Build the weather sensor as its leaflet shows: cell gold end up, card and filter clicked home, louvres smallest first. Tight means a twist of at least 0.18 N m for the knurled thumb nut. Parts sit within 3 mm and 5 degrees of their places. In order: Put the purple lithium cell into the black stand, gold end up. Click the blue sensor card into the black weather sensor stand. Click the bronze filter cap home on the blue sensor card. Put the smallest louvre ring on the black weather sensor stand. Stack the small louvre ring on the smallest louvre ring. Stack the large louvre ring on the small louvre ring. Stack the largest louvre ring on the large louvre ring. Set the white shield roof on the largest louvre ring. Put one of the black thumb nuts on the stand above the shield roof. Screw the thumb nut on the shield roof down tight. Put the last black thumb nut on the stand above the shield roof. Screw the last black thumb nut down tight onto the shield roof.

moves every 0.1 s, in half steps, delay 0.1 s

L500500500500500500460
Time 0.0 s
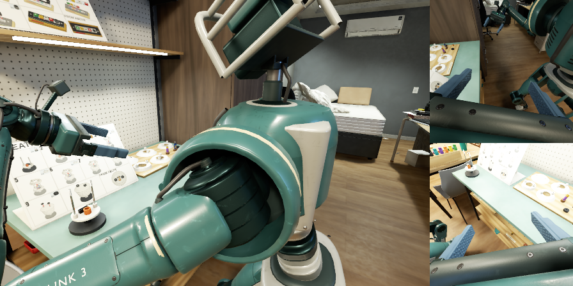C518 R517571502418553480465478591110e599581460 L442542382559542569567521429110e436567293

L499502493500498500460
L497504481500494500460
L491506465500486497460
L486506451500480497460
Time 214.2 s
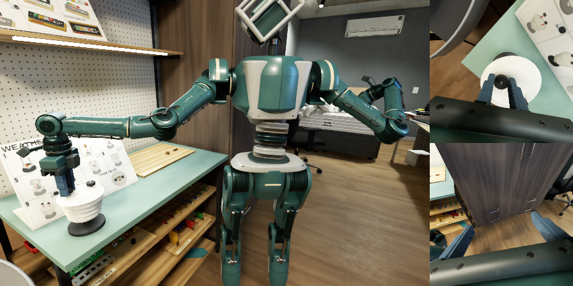C518 R675542548449553568569478569110e670551456 L389590403500600500504500600026e461539423

L500500500500602500500e498502502
L500500500500602500500e498504502
L500500500500602500500
L500500500500604500500e498500500
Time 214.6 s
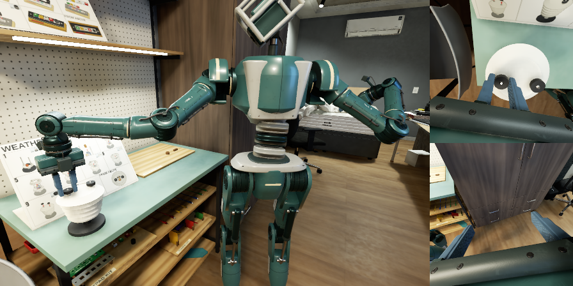C518 R675542548449553568569478569110e670551456 L389590403500600500573500568026e461540424

L500500500500602500500
L500500500500602500500e496502501
L500500500500602500500e497506504
L500500500500602500500
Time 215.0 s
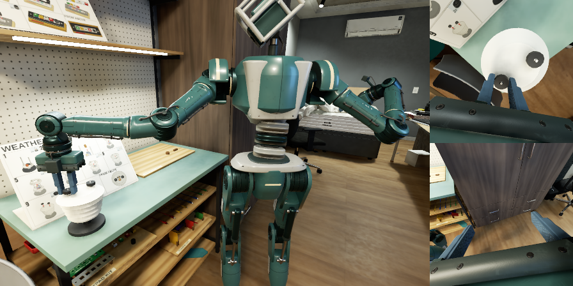C518 R675542548449553568569478569110e670551456 L389590403500600500600500497026e461539424

L500500500500602500500e498500500
L500500500500604500500
L500500500500602500500e501494496
L500500500500596500500
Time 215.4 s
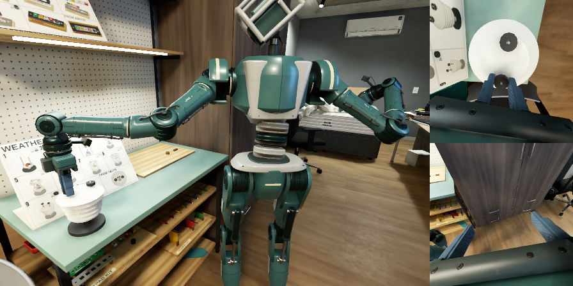C518 R675542548449553568569478569110e670551456 L389590403500600500569500428026e461539423

L500500500500560500500
hold
hold
hold
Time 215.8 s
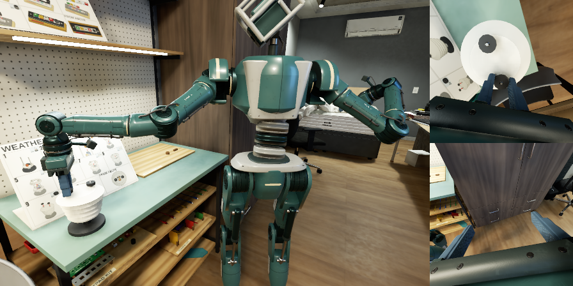C518 R675542548449553568569478569110e670551456 L389590403500600500540500408026e461537422

L500500500500494500510
L500500500500482500509
L500500500500446500500e497512506
L500500500500412500500
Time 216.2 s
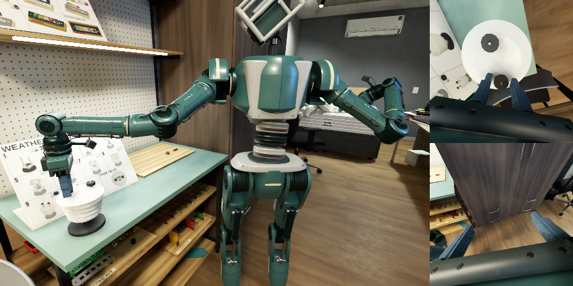C518 R675542548449553568569478569110e670551456 L389590403500600500550500413035e461537422

L500500502500396500500e493518511
L500500500500392500500
L500500500500392500500
L500500500500390498500e492514513
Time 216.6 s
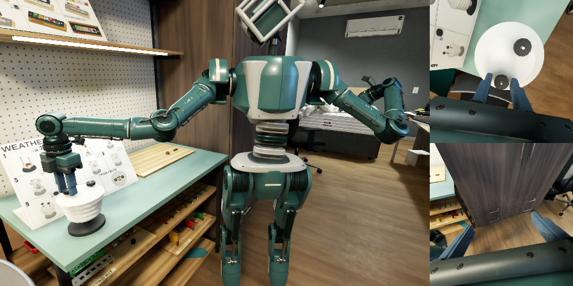C518 R675542548449553568569478569110e670551456 L389590403500600500596500474035e460541425

L500500502500392500500
L498500502500394500500e494518517
L500500500500392500500
L500500500500392500500e492516517
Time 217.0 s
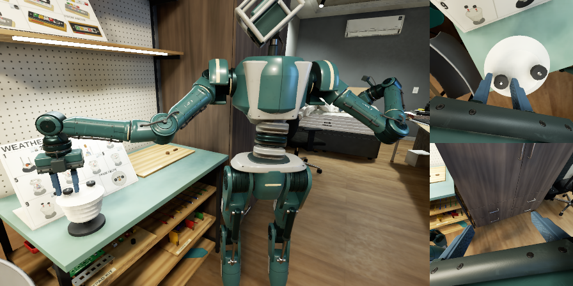C518 R675542548449553568569478569110e670551456 L389590403500600501585500552035e459544427

L500500500500392500500
L498500500500392500500e497504504
L500500500500392498500e501496496
L502500500500394498500
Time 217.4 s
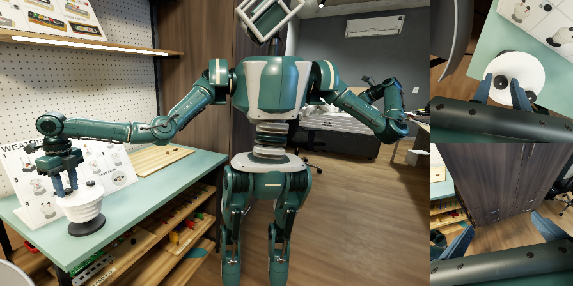C518 R675542548449553568569478569110e670551456 L389590403500600501519499598035e458547430

L500500500498392500500e502500500
L498500500498392500500
L500500500500392500500e500500500
L500500500500392500500e501500496
